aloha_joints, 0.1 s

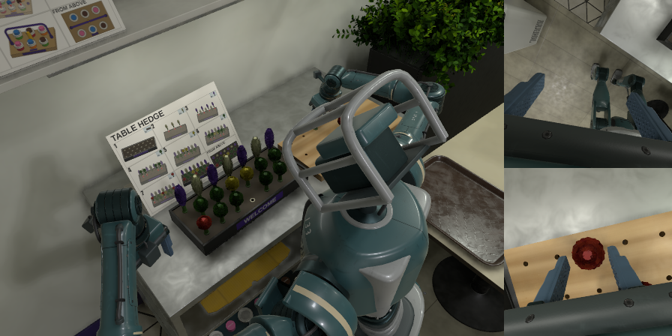R joints 80 96 -85 93 84 -66 18, 402 -599 953, 32 -12 -94, -33 -94 1, 52. L joints 129 64 -94 110 117 -112 50, 361 297 1183, 1 0 -100, 0 -100 0, 110. Torso joints 398. Base. Camera -81 519 1897, 41 -57 -71, -84 -53 -6
[2.248, 1.112, -1.646, 1.912, 2.045, -1.955, 0.881, 1.00, 1.388, 1.673, -1.484, 1.627, 1.466, -1.147, 0.321, 0.47, 0.398, 0.000, 0.000, 0.000]

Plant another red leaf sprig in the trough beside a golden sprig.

[2.248, 1.113, -1.646, 1.912, 2.045, -1.955, 0.881, 1.00, 1.357, 1.646, -1.510, 1.595, 1.463, -1.089, 0.323, 0.47, 0.398, 0.000, 0.000, 0.000]
